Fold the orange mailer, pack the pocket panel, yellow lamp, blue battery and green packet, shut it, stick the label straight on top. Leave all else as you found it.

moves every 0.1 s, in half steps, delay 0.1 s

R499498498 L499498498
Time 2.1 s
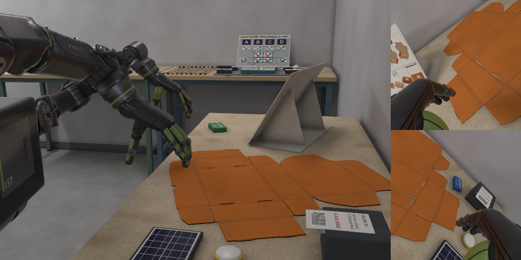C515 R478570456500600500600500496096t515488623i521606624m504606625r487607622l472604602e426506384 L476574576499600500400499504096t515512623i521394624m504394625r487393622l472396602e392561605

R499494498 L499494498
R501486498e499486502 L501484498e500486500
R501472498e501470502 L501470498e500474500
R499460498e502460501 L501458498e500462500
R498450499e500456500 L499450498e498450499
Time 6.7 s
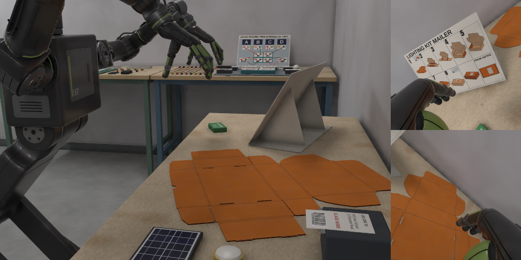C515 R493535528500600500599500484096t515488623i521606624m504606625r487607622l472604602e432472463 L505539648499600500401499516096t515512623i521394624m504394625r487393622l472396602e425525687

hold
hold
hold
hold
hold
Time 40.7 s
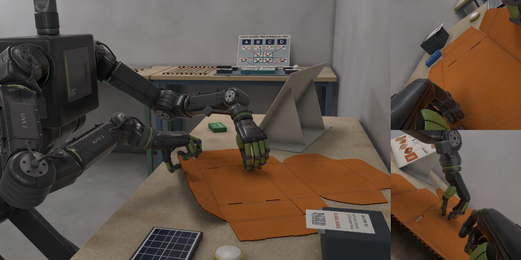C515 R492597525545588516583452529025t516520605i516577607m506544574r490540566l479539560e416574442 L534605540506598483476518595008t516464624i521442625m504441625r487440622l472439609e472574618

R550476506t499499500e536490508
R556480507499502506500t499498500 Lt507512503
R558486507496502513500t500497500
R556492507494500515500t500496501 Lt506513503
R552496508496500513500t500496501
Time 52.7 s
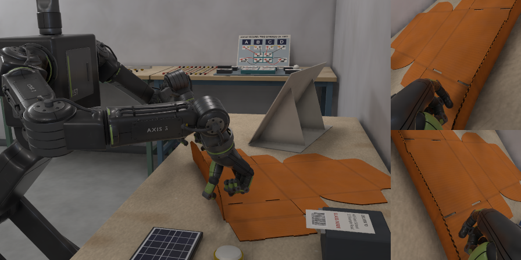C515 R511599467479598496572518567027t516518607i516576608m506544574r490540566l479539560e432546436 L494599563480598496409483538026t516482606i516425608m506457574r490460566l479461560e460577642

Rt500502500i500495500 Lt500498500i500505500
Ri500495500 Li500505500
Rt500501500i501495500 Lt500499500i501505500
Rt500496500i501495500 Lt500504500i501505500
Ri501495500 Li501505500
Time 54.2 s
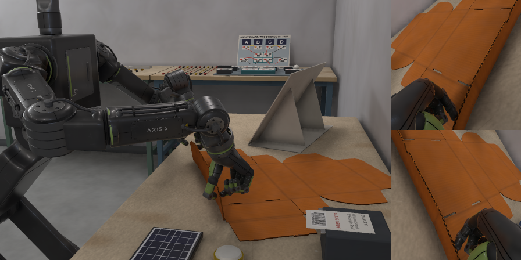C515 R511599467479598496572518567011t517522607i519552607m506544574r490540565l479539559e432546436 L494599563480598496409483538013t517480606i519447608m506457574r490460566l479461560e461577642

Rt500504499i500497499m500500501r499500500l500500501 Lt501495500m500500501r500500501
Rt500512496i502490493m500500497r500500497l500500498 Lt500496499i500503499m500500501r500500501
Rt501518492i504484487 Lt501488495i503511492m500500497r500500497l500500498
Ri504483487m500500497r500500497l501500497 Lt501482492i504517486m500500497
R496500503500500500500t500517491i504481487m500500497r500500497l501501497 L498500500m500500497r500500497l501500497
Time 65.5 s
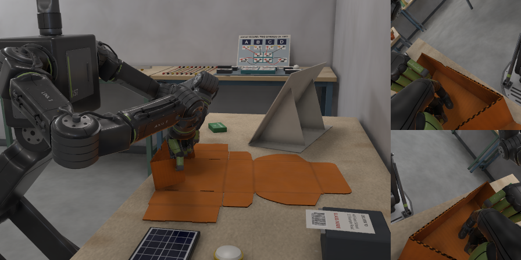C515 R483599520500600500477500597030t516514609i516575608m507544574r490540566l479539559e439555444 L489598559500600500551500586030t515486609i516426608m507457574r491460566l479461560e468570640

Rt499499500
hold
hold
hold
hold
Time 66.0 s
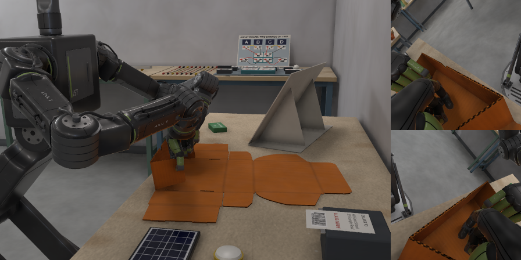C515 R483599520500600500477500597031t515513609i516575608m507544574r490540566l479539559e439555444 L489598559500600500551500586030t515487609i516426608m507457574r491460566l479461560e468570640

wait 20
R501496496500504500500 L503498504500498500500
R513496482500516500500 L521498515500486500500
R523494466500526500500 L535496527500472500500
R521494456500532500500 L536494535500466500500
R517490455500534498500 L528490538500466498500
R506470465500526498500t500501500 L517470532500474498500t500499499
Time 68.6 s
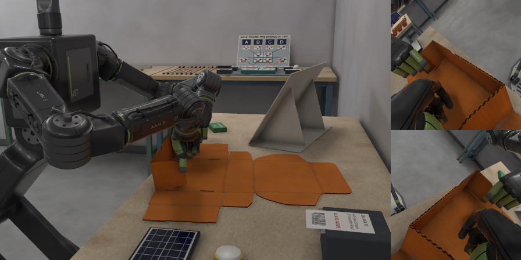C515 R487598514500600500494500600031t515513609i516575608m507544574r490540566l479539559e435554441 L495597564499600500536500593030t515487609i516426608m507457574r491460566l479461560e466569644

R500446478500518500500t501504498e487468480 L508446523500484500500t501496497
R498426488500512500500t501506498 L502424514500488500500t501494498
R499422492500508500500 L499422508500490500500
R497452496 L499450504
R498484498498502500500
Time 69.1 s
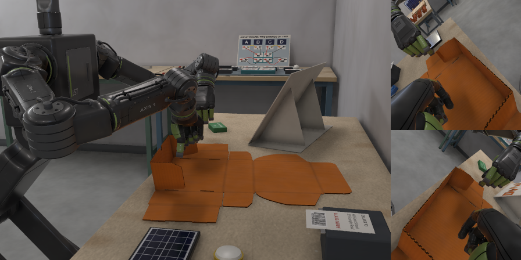C515 R488583508500600500511500599026t516518607i516575608m507544574r490540566l479539559e432547436 L498583570500600500519500598025t516482607i516426608m507457574r491460566l479461560e466562650

hold
R498498502
R505498495502502500500t500498500i500502500 L505498503498498500500t500502500i500498500
R532498471510508498500 L523498519492486501500
R558502448518514497500 L544500535486476500500
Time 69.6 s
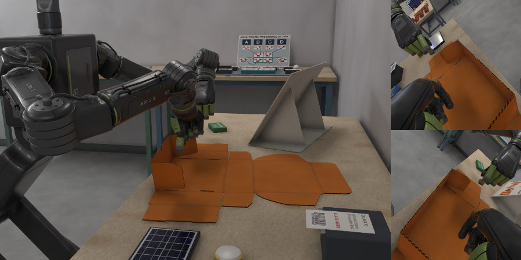C515 R489581507500600500513500599026t516519607i516575608m507544574r490540566l479539559e432546436 L498581570500600499518501598025t516481607i516425608m507457574r491460566l479461560e467562650

R570516444515516495500 L564512542486474500500
R573528448510514496500 L575526540488476500500
R573536452506512499500 L581538538492482499500
R570544456504512499500 L580546532496488499500
R564550459504510497500 L577550528496490499500
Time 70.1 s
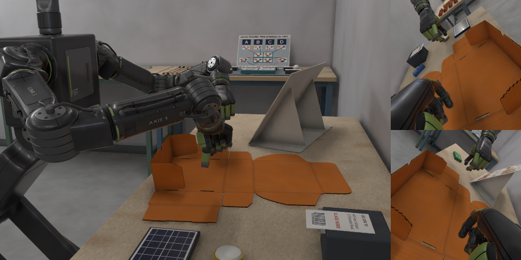C515 R507587493503599511525488596028t516517607i516577608m507544574r490540566l479539559e433550438 L516586580500599488497512599027t516483607i516424608m507457574r491460566l479461560e463564653

R559558462502508498500e529512530 L569558525498490498500
R542572471500506498500 L550572520
R525576480 L531580515500498498500
R509558491500500498500 L511562508
R502536498 L502538502
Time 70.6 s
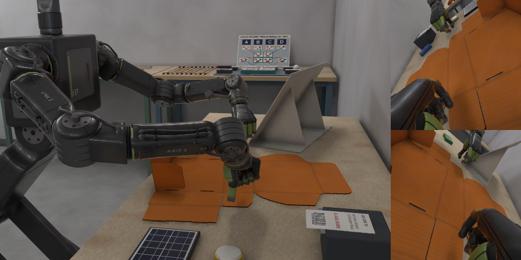C515 R521605484504599513531487594028t516517607i516577608m507544574r490540566l479539559e441555446 L533605586501599486491514599027t516483607i516424608m507457574r491460566l479461560e465568646

R498528500 L498526498
R498524500 L496524499
R498518500 L496520501
Lt500501500
hold
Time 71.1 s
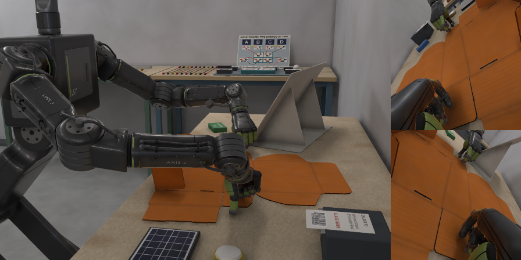C515 R521611484505599513531486594027t515518606i516577608m507544574r490540566l479539559e441558448 L533610586503599486491514599026t515481606i516424608m507457574r491460566l479461560e465570645

hold
R500512510 L498512490t501502501
R499508516t501498501 L497506484t501503501
R500506522 L496506478
R500506522 L495506479498500502500
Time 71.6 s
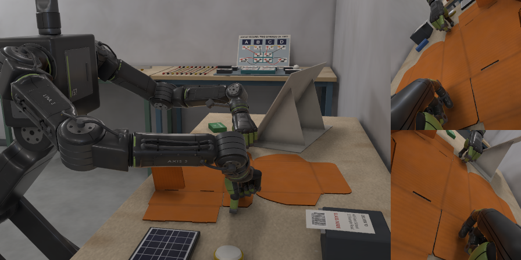C515 R522611485505599512531487594028t516517607i516577608m507544574r490540566l479539559e442558448 L533610585502599487491513599028t516483607i516424608m507457574r491460566l479461560e465570644

R499508520 L493508479t501501500
R497508519t501500500 L493508481t502500500
R496508515 L494508487
hold
Rt502502499 Lt502498499
Lt502497499
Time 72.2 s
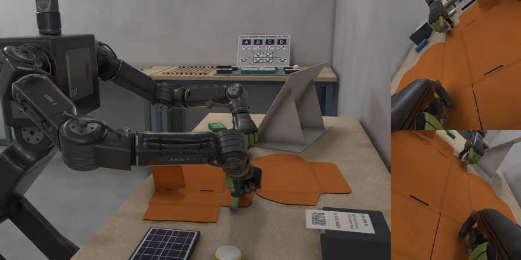C515 R522611488505599511531488594030t515515607i516577608m507544574r490540566l479539559e442558449 L533610582502599488490513599030t515485607i516424608m507457574r491460566l479461560e466570643

Rt502503499 L494508491
R496504513 L492504489t503496499
R496500515t503503498 L492500487
R496498515t503504498 L492496487t503496499
R496496515 L492494487t503495498
R494490515 L492492487
R494486515t503505498 L492486487496500501500t503494497
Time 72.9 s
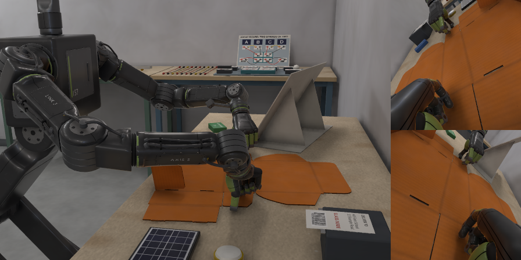C515 R522611488505599512531488594030t516516607i516577608m507544574r490540566l479539559e442558449 L533610582502599488491513599030t516485608i516424608m507457574r491460566l479461560e466570643

R497480517508500497500t502505497 L494480487492500499500t502494497
R499474516513500496500t501506497 L496476487486500498500t501493496
R499472516521500495500t501506496 L493474485477500498500
R499472518527500492500 L493470483471500499500
R498470523533500489500t500506496 L493468479465500498500t500494496e490514502
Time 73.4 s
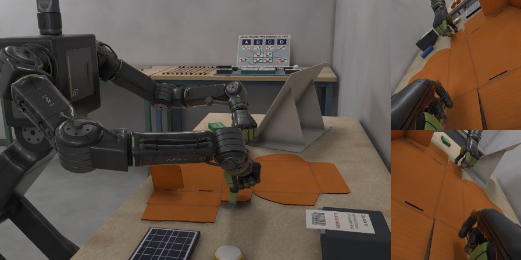C515 R522606488507598520531479593030t517516608i516577608m507544574r490540566l479539559e440559447 L533606582503598479491521597028t517484607i516424608m507457574r491460566l479461560e464570645

R498466527537498488500 L494466475463500498500
R499466531533498491500t500505497e495516505 L493468471465500498500t500495497
R501470534529500491500e497514505 L493470467469500499500
R502474540517500495500 L494474461482502499500t500499499
R503476544t500498500 L493476457t500502501
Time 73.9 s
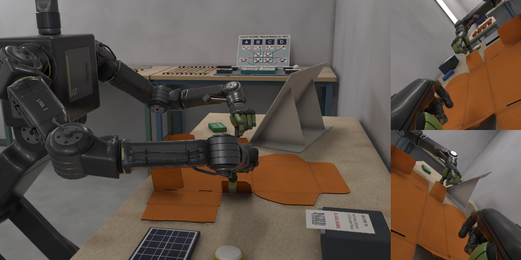C515 R522596492516588545528452583022t517523604i516577608m507544574r490540566l479539559e437562446 L532595578505587452491549587021t517477604i516424608m507457574r491460566l479461560e461573646

R504478550498498502500t500496501 L494478452502500502500t500504502
R504482552490500504500t499494502 L494482448511500502500t499506502
R506488552487500506500t499494502 L493488446514500502500t499506502
R506496550485500507500t499494502 L494494448514500502500t499506502
R506504550490500504500t499494501 L496504450511500502500t499506501
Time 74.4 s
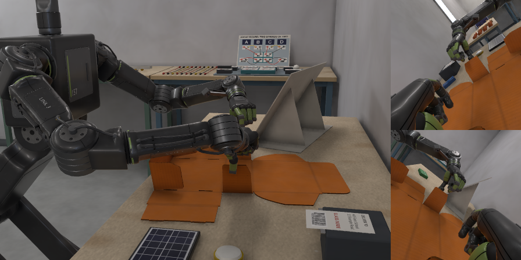C515 R523589504515589542529455585025t517521605i516577608m507544574r490540566l479539559e440560448 L530588566505589455492545589024t517479605i516424608m507457574r491460566l479461560e465572642

R506508552 L496506450t499504501
R504506548t500497500e517502518 L492506453
R501510544 L489508457
R500514540t500499499 L492514463
R501522534500500500500t500500499 L492522465t500499499
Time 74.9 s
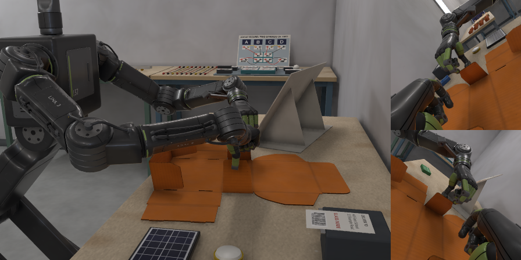C515 R526592516513591538529459587030t516515607i516577608m507544574r490540566l479539559e444560452 L530591554504592460491540591030t515485607i516424608m507457574r491460566l479461560e468572635

R501526530 L495526470
R502524524t501501499 L496524476
R500514514 L498514486t501499499
hold
hold
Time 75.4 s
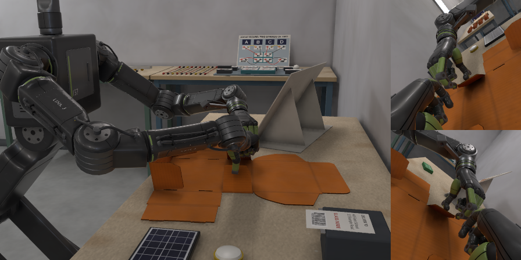C515 R526598523513591538529460587029t516517607i516577608m507544574r490540566l479539559e446563456 L529597546503591460491540591028t516483607i516424608m507457574r491460566l479461560e468575630

hold
Rt500500499
hold
hold
Rt499499500
hold
hold
hold
Lt500501500
hold
hold
hold
Rt501500500
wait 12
Rt500500499
hold
hold
hold
hold
hold
Rt499499500
hold
hold
hold
hold
hold
Rt501500500
hold
hold
hold
hold
hold
Lt499500500
hold
Rt500499500
hold
Lt501500500
hold
hold
hold
hold
Rt500501500
hold
hold
hold
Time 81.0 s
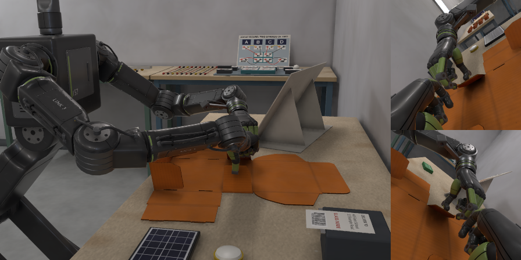C515 R526598524513591538529460587028t516518607i516577608m507544574r490540566l479539559e446563456 L529597546504591460491541591027t516483606i516424608m507457574r491460566l479461560e468575630

hold
R494468473490500504500t500499500 L501468530508500501500
R491440443483500505500 L504440560518500501500
R486434425481500505500 L502436577520500501500e518448548
R475450423481500507500e487450460 L493450582519500503500
R457464424483500507500e470460452 L478464587516500501500
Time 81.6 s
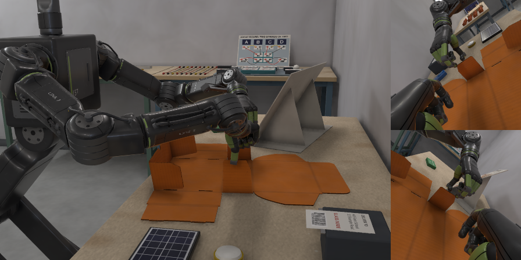C515 R524587511510596527530471591028t516517607i516577608m507544574r490540566l479539559e445555450 L529587560503596471491529595027t516483606i516424608m507457574r491460566l479461560e470568637

R442478428488500504500e453476447 L459476586512500502500
R430490432492500503500 L447488584509500503500
R424496433492498503500 L442496582508500501500
R426504433492500503500 L444506582506500501500
R430516432494500503500 L449516583506500501500
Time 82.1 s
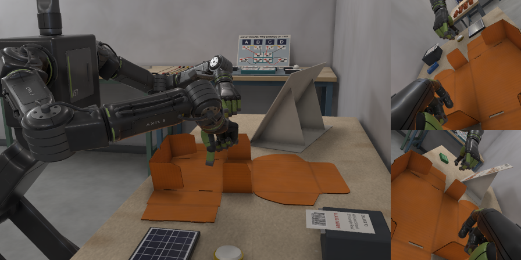C515 R507584491507598517531481593028t516517607i516577608m507544574r490540566l479539559e431549436 L517583583503598481490519598027t516483606i516424608m507457574r491460566l479461560e461563656

R440528433496502503500 L457528582504498501500
R448538431496502503500 L462540581504496501500
R453550435496502503500 L468550576504496501500
R458560440496502501500 L470560568504498501500
R469574460498502500500e468504493 L477576546
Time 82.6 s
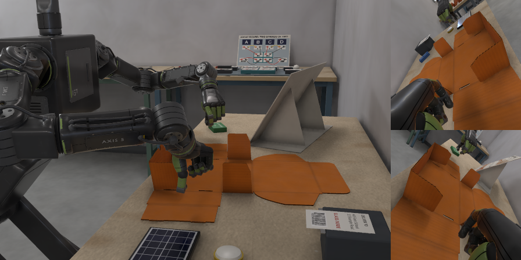C515 R492594472505599514533486593028t516517607i516577608m507544574r490540566l479539559e413548427 L507593605503599485487515598027t516483606i516424608m507457574r491460566l479461560e444559672

R481584481 L486586525
R491574493 L493576509
R498554498 L496556503
R500528500 L498528500
hold
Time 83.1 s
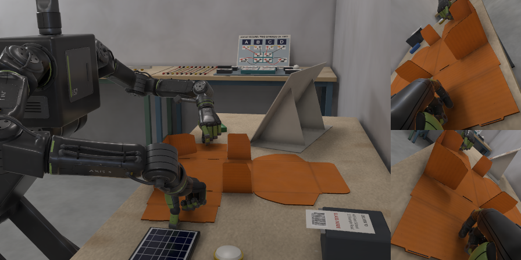C515 R489611468506599513534486593028t516518606i516577608m507544574r490540566l479539559e409552427 L504610610503599486487515598026t516482606i516424608m507457574r491460566l479461560e437562674

L500514498500500502500
R500514502500500502500 Lt501502501
L500514498
L500514498498500502500t501503501
Rt501498501
R501510506 L499510494t502503501
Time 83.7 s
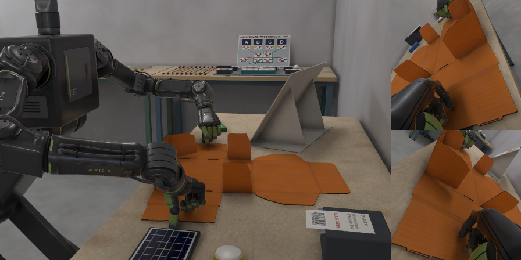C515 R488611468506599511534487593027t515518606i516577608m507544574r490540566l479539559e409552427 L504610610503599487487513598026t515481606i516424608m507457574r491460566l479461560e437562674

R500506512 L498506490t502503501
R500506514 L498506486
R501506516t502499500 L497506484
R501506518 L495508483
R501506518 L495508483
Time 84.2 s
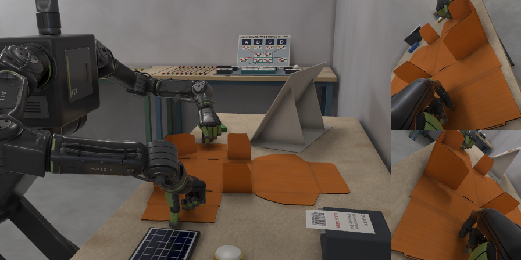C515 R489611470505599511534488593029t516516607i516577608m507544574r490540566l479539559e409552427 L504610608503599487487513598029t516484607i516424608m507457574r491460566l479461560e438563673

Rt501500500 L496508486
R498508511t501502500 Lt502498500
hold
R500508510t502503499 Lt502496499
R500508510t502504499 L496508490
R498504512 L496504490t502496499
R498500512 L494500489t502495498
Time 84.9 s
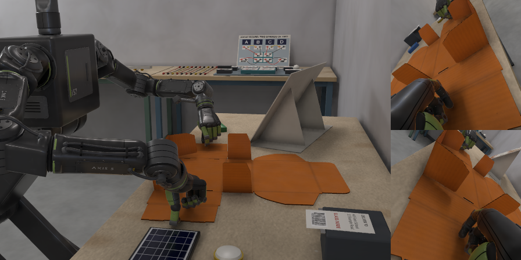C515 R489611471505599511534488593030t516515607i516577608m507544574r490540566l479539559e409552428 L504610607503599488487513598030t516485607i516424608m507457574r491460566l479461560e438563673

R498498512t503505498 L494498489
R498496512 L494496489t503494498
R498492512t503506497 L494492489
R498488514504500499500t502506497 L494488487496500501500
R498480514508500497500 L496482488492500499500t502493496
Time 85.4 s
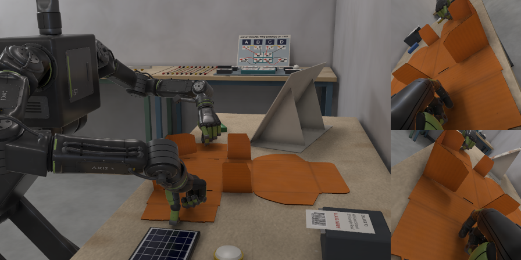C515 R489611471505599511534488593030t516515608i516577608m507544574r490540566l479539559e409552427 L504610607502599487487513598030t516485608i516424608m507457574r491460566l479461560e438563673

R498476514513500496500t501506496 L496476488486500498500
R496474515525500492500t501507496 L494474489473498498500
R496472515533500489500 L494472487465500498500t501493495
R498474514531500489500t502507496 L494474487469500497500e482508503
R499480518525500492500 L493480485473500498500t501494496e486508502
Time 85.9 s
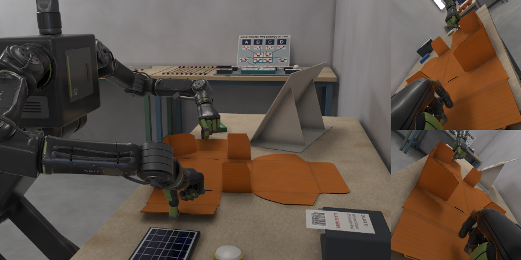C515 R489605471511596526533472590028t516517607i516577608m507544574r490540566l479539559e406552427 L504604607504596471488529595028t517483607i516424608m507457574r491460566l479461560e435563675

R499484518523500494500 L493486483475500498500
R499484520523498494500t501503498 L495486481475500498500
R500478524527498492500t501501499e496510503 L494480477471500499500t501499499
R501472528531500489500t501499500e494510503 L494472473469500499500t501501500
R501472532529500489500t501498500 L493470469471500497500t501503501
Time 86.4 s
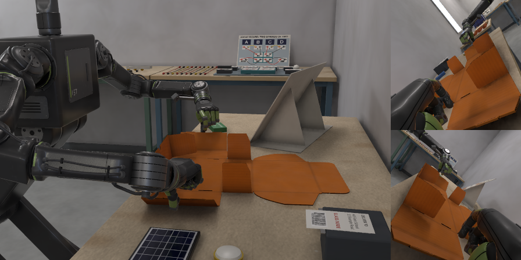C515 R489598473518587546530451582023t516522604i516577608m507544574r490540566l479539559e404553427 L503597605507587451489550586022t517477604i516424608m507457574r491460566l479461560e431565675

R502472536525498492500t501497501 L493472467473500496500t501504501
R500474538519498495500t501496501e500528510 L492476463480500499500t501505501
R500480536512500496500t501495501e496528511 L494480462488500500500t501505501
R500490524t501495501e497518507 L496490474t501505501
R498498512504500499500 L496498488t500505501
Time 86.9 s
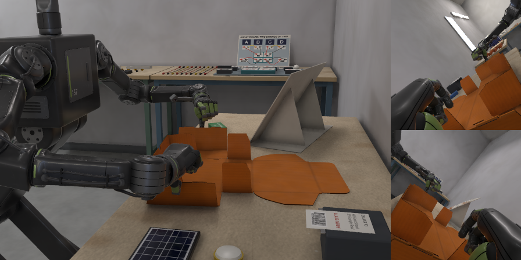C515 R490590481523576561526434571025t516520605i516577608m507544574r490540566l479539559e402558428 L503589597509575435490566575024t517480605i516424608m507457574r491460566l479461560e430570672

Rt501496501 L497502494498500500500t500505501
Rt501496501 Lt500505501
hold
hold
hold
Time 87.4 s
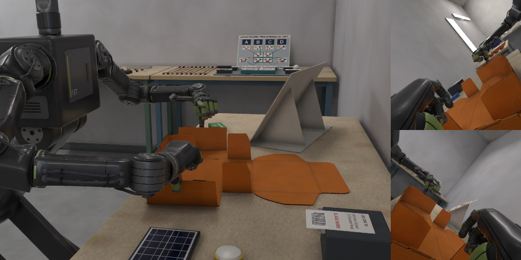C515 R490589482524575562526433570028t516518606i516577608m507544574r490540566l479539559e402559429 L502588596509575434490566574027t516483606i516424608m507457574r491460566l479461560e430570672

R497510494494500503500t502497500 L499512506504500501500
R497516484489500506500 L501518516511500502500
R497516480487500506500 L501518520514500502500
R496514478485500507500 L501516520516500501500
R496512474483500507500 L502512524519500503500
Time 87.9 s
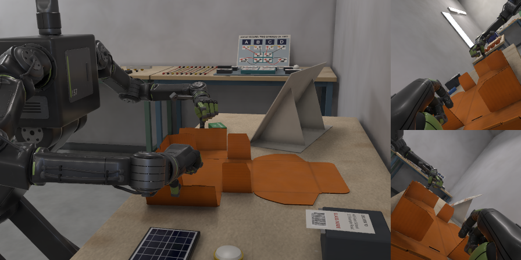C515 R489591478522580556528440575029t516516607i516577608m507544574r490540566l479539559e402557428 L503590600509580440489561579029t516484607i516424608m507457574r491460566l479461560e430568674

R496506472481500507500t500500499 L502504526519500503500t501500500
R497500482487500504500t499501500 L501498520512500502500t500498499
Rt499502500
hold
hold
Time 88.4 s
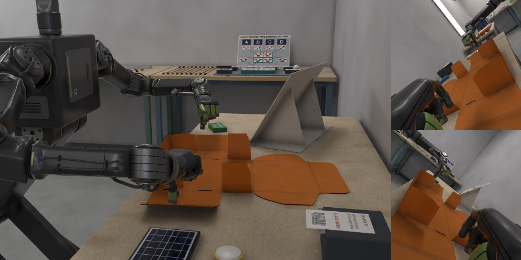C515 R489593473518587546530450581029t517517607i516577608m507544574r490540566l479539559e403554427 L503593605507587450488550586028t517483607i516424608m507457574r491460566l479461560e431563676

R499514492487498504500 L501514506514502502500
R498532486473496510500 L502532514529506503500
R500546486467496511500 L504544513535506504500
R501552494467496511500 L503552508533502503500
R503544516 L497544484
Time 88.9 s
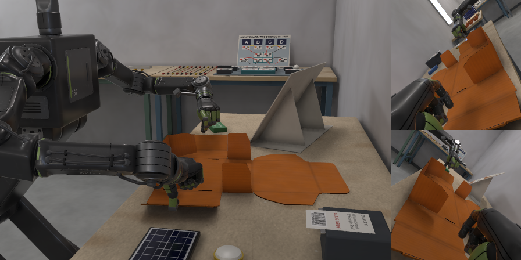C515 R489600470512594532531466589028t516517607i516577608m507544574r490540566l479539559e405554427 L504599608503594466490534594027t516483606i516424608m507457574r491460566l479461560e435562675

R504528536502500500500e509512507 L494528464498500498500
R500500535519500493500 L493498467481502497500
R500466522529500489500 L492468477471500497500e491510497
R499440520529500489500 L495442481469500497500e488500504
R500430522525500490500 L495432479473500496500
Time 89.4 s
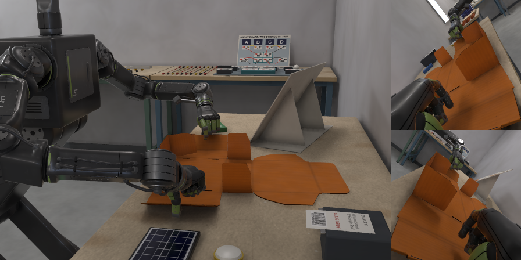C515 R489604476512592536529462588028t516517607i516577608m507544574r490540566l479539559e407556429 L503603602504592462491538592027t516483606i516424608m507457574r491460566l479461560e435566673

R499454516515500495500t500500499 L496454487484500499500
R499484506 L497482494
hold
hold
Rt499500500
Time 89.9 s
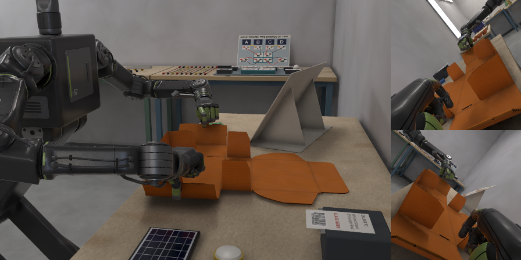C515 R490594480516587547528451582028t517517606i516577608m507544574r490540566l479539559e405556428 L503593598505587450491550586028t516483606i516424608m507457574r491460566l479461560e434566673

Ri500495500 Li500505500
hold
Ri500495500 Li501505500
Ri501495500 Li501505500
Ri501495500 Li501505500
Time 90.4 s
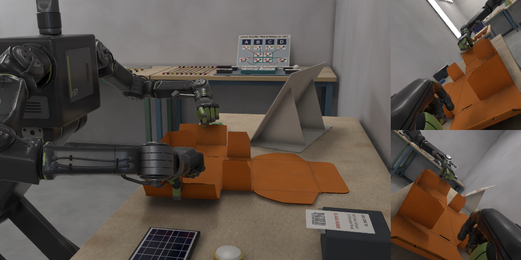C515 R490594480516587547528450582025t516517606i517571608m507544574r490540566l479539559e405556428 L503593598505587450491550586025t516483606i517429608m507457574r491460566l479461560e434566673

Ri501495500 Li500505500
Ri500495500 Li500505500
Ri500495500 Li501505500
Ri500495500 Li501505500
Ri501495500 Li501505500
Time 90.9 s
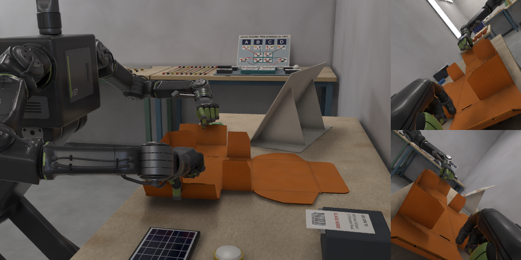C515 R490594480516587547528451582021t516517606i518563608m507544574r490540566l479539559e405556428 L503593598505587450491550586021t516483606i518437608m507457574r491460566l479461560e434566673

Ri501495500 Li500505500
Ri501495500 Li500505500
Ri500495500 Li500505500
Ri500495500 Li501505500
Ri500495499 Li501505500
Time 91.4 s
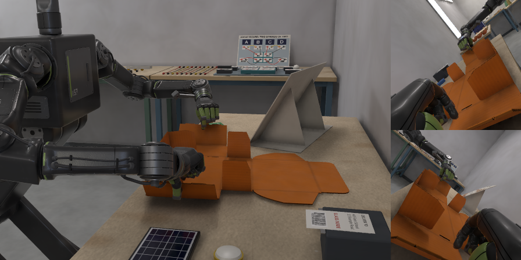C515 R490594480516587547528451582018t516517606i519556608m507544574r490540566l479539559e405556428 L503593598505587450491550586017t516483606i519445608m507457574r491460566l479461560e434566673

Rt501505499i501496497m500500499r500500499 Lt500495499i501503498m500500499l500500499
Rt501512497i502492493m500500497r500500497l500500498 Lt501488498i502507494m500500497r499500498l500500498
Rt502519495i503487490l501500497 Lt502481495i503512490r500500497l501500497
Rt502517495i503488491m500500497r500500497 Lt502482494i502512490m500500497r500500497
Rt502515496i502489495m500500497r500500497l501501497 Lt501486495i502511494m500500497r500500497l501499497
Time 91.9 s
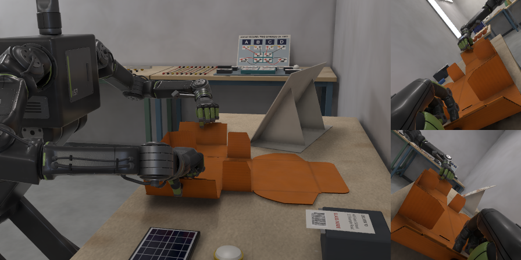C515 R490594480516587547528451582000t516529605i521544601m507544571r490540563l479539557e405556428 L503593598505587450491550586000t517471604i521455601m507457571r490460563l479461557e434566673

Rt503518492i503486493m500500497 Lt502482492i503515492m500500497r500500497
Rt503518490i503485490m500500497r500500497l500500498 Lt502483491i503516490m500500497r500500497l500500498
Rt504518488i504484487m500500497r500500497l500500498 Lt502483489i504516487m500500497r500500497l500500498
Rt504518486i504484485m500500497l500500498 Lt502483487i504516485m500500497l500500498
hold
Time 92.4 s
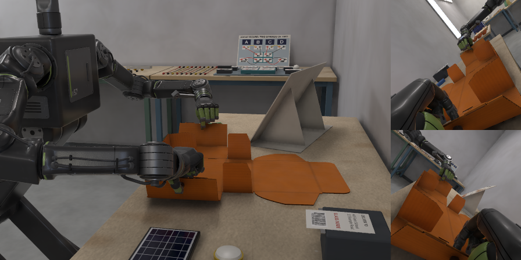C515 R490594480516587547528450582000t516532608i520546606m507544567r490540559l479540554e405556428 L503593598505587450492550586000t517468608i520454606m507456567r491460559l479460554e434566673

Rm500500497r500501498l500501498 Lm500500497r500499498l500499498
R497490507490498502500 L497490494510500500500
R497478517477498506500 L495478485525502502500
R500472522467498509500t504517487m500501499r499501499l500501499 L495470479533504503500m500499498r499499499l500499499
R500470522463498512500 L492470477537504502500
